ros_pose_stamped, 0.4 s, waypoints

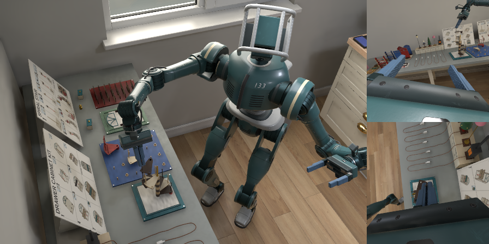R 667 -131 292, 27 46 -84, 86 -50 0, 2. L 319 435 287, 86 -51 -7, -49 -77 -41, 110. Base. Camera 1294 454 1411, -58 -38 -73, -58 82 4
right_pose: {position: {x: 0.6671, y: -0.1306, z: 0.2923}, orientation: {x: -0.832, y: -0.480, z: -0.243, w: 0.138}}
right_gripper: {position: 0.0024}
left_pose: {position: {x: 0.3193, y: 0.4349, z: 0.2869}, orientation: {x: 0.648, y: -0.340, z: 0.681, w: 0.038}}
left_gripper: {position: 0.1100}
base: {forward: 0.0000, left: 0.0000, turn_left: 0.000}

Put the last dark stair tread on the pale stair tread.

right_pose: {position: {x: 0.6634, y: -0.1144, z: 0.2917}, orientation: {x: -0.832, y: -0.479, z: -0.243, w: 0.137}}
right_gripper: {position: 0.0047}
left_pose: {position: {x: 0.3193, y: 0.4350, z: 0.2869}, orientation: {x: 0.648, y: -0.340, z: 0.681, w: 0.038}}
